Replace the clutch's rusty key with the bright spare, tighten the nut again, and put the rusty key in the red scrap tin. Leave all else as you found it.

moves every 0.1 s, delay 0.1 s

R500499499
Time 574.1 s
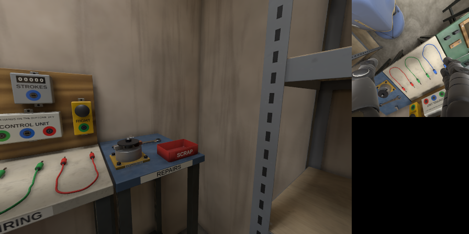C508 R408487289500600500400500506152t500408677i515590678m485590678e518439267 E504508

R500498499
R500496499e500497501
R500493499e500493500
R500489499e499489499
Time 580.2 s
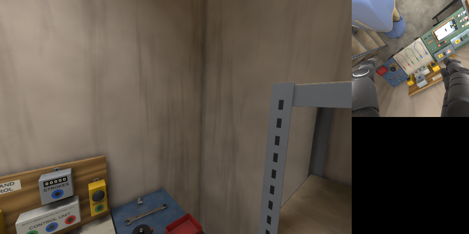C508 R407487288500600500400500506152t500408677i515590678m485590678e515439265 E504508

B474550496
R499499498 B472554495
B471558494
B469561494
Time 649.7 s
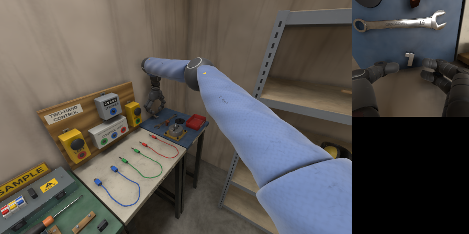C532 R461629482491599506427497432048t500464659i515534660m485534660e523534379 E487531

hold
hold
hold
hold
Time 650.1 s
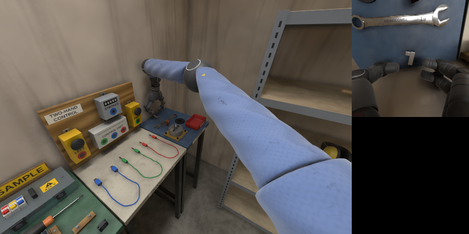C532 R461630482491599506427497432048t500464659i515534660m485534660e523535380 E487531

R501501496500501500500t500503500i500497500m500497500
R502505495500502500500t500504500i500496500m500495500
R503511495499503500500i500496500e498509501
R503516495499504500500i500499500m500499500
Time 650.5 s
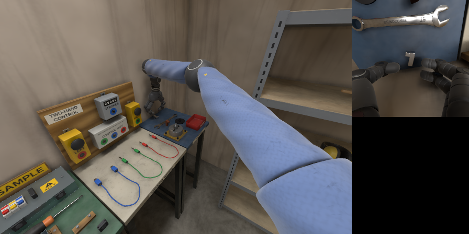C532 R462631482491599506426497433042t500467659i515531660m485531660e525535380 E487531

R503518495499504499500t500504499i500498499m500499499
R503519496t500501500i500499500m500499500
R501517496500501500500m500499500
R500512497
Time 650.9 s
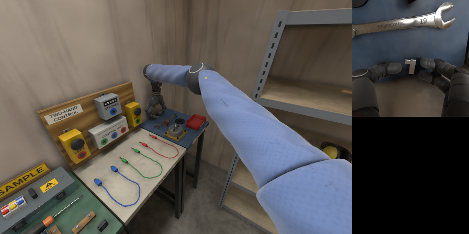C532 R463640481492600505423497436038t500470658i515530660m485530660e527539381 E487531

R500507498
R500504498
hold
hold
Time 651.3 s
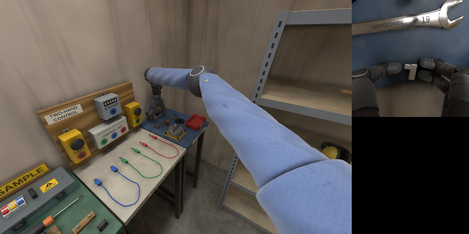C532 R463643481491599505423497437038t500469659i515530660m485529660e527541381 E487531

hold
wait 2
R501499497
hold
hold
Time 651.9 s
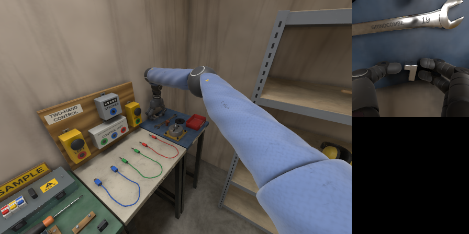C532 R463643481491599505423497437038t500469659i515530660m485529660e527540382 E487531

hold
Rt500505500i500495500m500495500
hold
Ri500495500m500495500
Rt500503500i500495500m500495500
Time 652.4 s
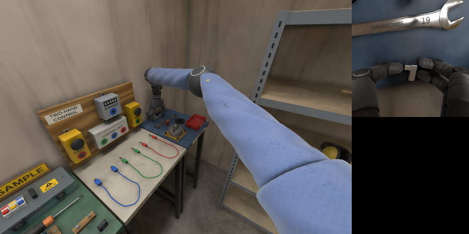C532 R463643481491599505423497437029t500473659i515525660m485525660e527541382 E487531

Ri500495500m500495500
Rt500502500i500495500m500495500
Rt500503500i500495500m500495500
Rt500499500i500499500m500499500
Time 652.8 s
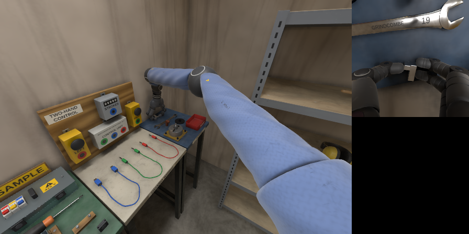C532 R463643481491599505423497437023t500475659i515520660m485520660e527540382 E487531

R501499498t500505497i500496498m500496498
Rt500510494i500492495m500492495
Rt500515492i500489494m500489494
Rt500513493
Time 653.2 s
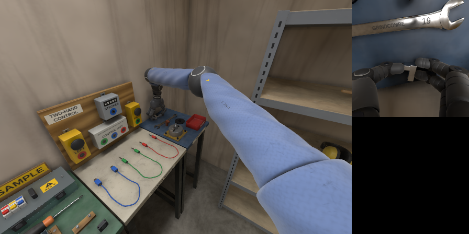C532 R463643481491599505423497437021t500476658i515520660m485519659e528541382 E487531

Rt500514493i500487494m500488495
hold
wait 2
R500496498
R500492498
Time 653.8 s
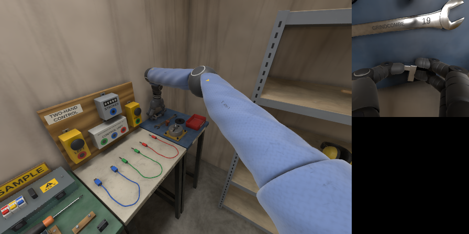C532 R463643481491599505423497437020t500476658i515520660m485519660e528540382 E487531

R500486497
R502481496500500499500
R505474495499500498500
R507469493498500498500
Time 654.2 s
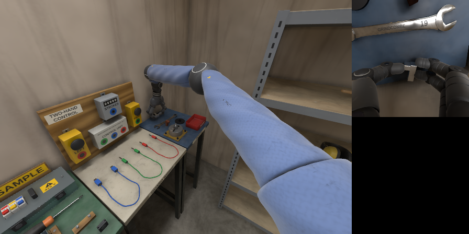C532 R464636480493600505423497437020t500476658i515520660m485519660e528536381 E487531

R511466489497501497500
R515466486497504495500e491477493
R518469481496511495500e493472493
R520475476494518495500e497475493
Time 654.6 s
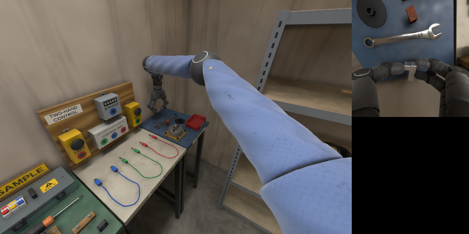C532 R470623475498600501418499443020t500476658i515520660m485519660e529524379 E487531

R522484471493528496500e510483497
R524491466493536496500e526492501
R525496463493541498500e540501506
R526497461492543499500e551507506
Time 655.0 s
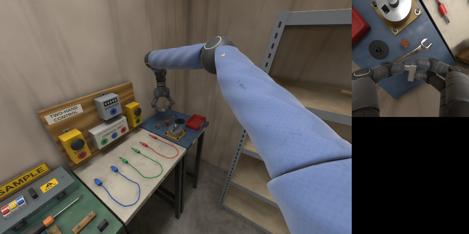C532 R480618462501600492401500487020t500476658i515520660m485519660e543516379 E487531

R525497461492543501500e557510506
R524498462492542502500e562514504
R523498465492540503500e563510499
R522498467492538504500e563502493
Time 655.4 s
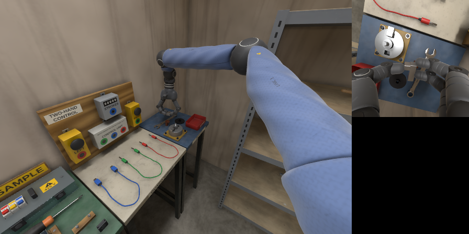C532 R490617447491598484411499547020t500476658i515520660m485519660e572518380 E487531

R521498467492536505500e566509491
R520499468492532508500e570522490
R521501470492529510500
R521501473492526512500
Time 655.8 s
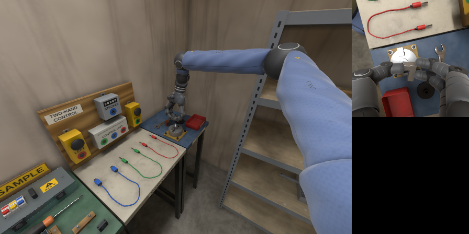C532 R499617434474595483443499582020t500476658i515520660m485519660e602524375 E487531

R520501474492523514500
R518501475492521516500
R518502475493519517500
R518502476495518518500e568543460
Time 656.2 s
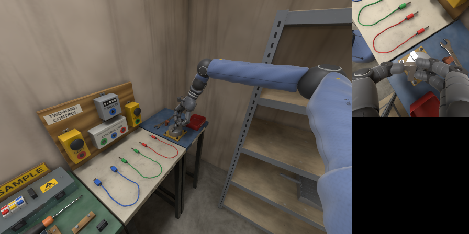C532 R506618424450585485471500596020t500476658i515520660m485519660e631541363 E487531

R517502477496518518500e568540455
R516504479497519520500e563540448
R514505480498519521500
R511507484500517523500
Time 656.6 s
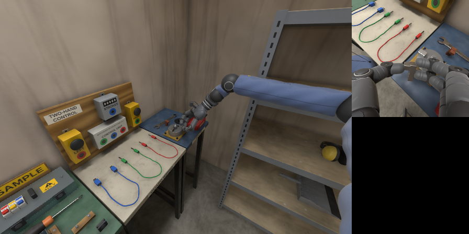C532 R512620416427568498498500600020t500476658i515520660m485519660e657556344 E487531

R507509489502516524500t500514494i500486493m500488494
R505512493503516525500
R503513496504515525500
R502514498505513523500
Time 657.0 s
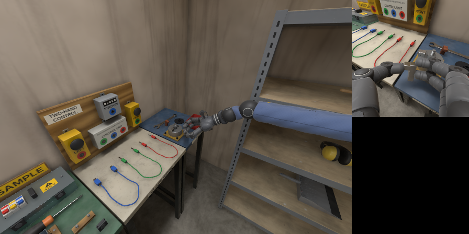C532 R513624413410541518520500598020t500477658i515520660m485519660e672569325 E487531

R501516498505511521500
R500518498505509517500e505518489
R501518499504506511500e500515496
R501514500502503506500
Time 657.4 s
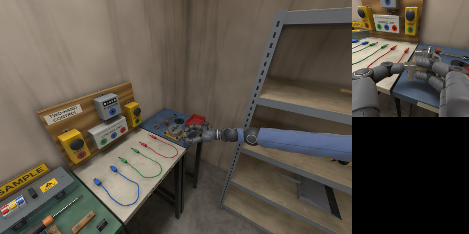C532 R514631413407518531531500595020t500477658i515520660m485519660e674577320 E487531

R500510499501501504500
R499505499
hold
hold
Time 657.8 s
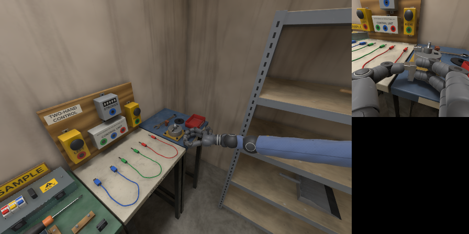C532 R514634413406515532532500595020t500477658i515520660m485519660e673579321 E487531

hold
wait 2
R498498500
hold
hold
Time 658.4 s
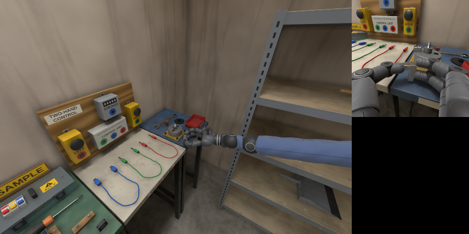C532 R514634414406515532532500595020t500477658i515520660m485519660e673579321 E487531

hold
R500499499
R500501499
R499502499
R499502499
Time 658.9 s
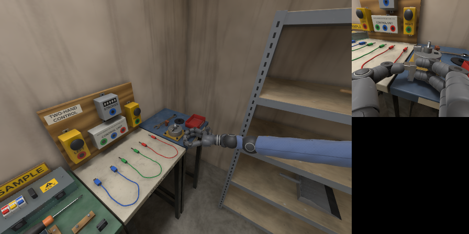C532 R514635414406515532532500595020t500477658i515520660m485519660e673580321 E487531

R499502499
R500502499
R500502499
R499498499
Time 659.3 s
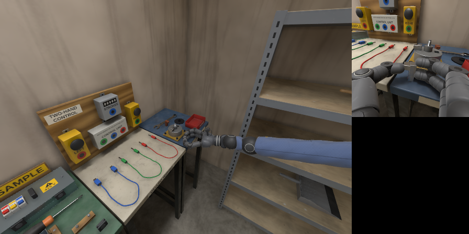C532 R514636414406515532532500595020t500477658i515520660m485519660e673580321 E487531

R499498499
hold
hold
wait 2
R499499499t500508497i500492496m500493497
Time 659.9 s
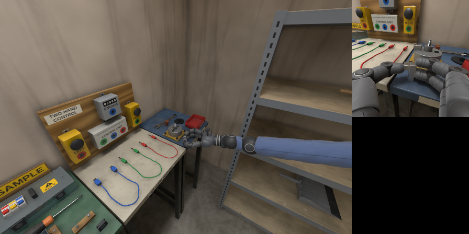C532 R514636414406515532532500595020t500477658i515520660m485519660e673580321 E487531

Rt500501500i500499500m500499500
Rt500499500i500501500m500501500
Rt500497500i500503500m500502500
Rt500496500i500504500m500503500
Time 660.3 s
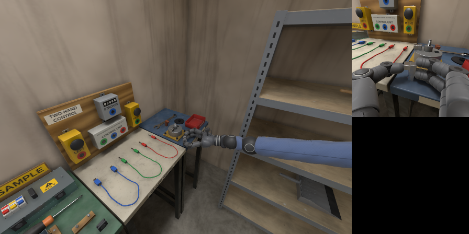C532 R514636414406515532532500595024t500475659i515521660m485521660e673580321 E487531

R500499499t500493501i500509500m500508500
R501497499t500491500i500510500m500511500
R503494498t500493500
R505491497t500498500
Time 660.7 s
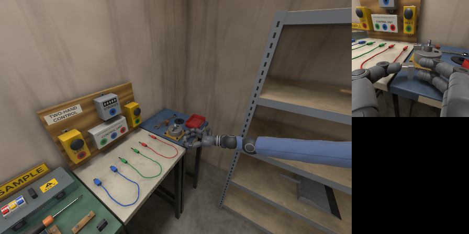C532 R514635414406515532532500595042t500466659i515530660m485530660e674580320 E487531

R506487496500500499500
R506481496500499497500t500501500
R504476497499498495500
R502475499497495490500
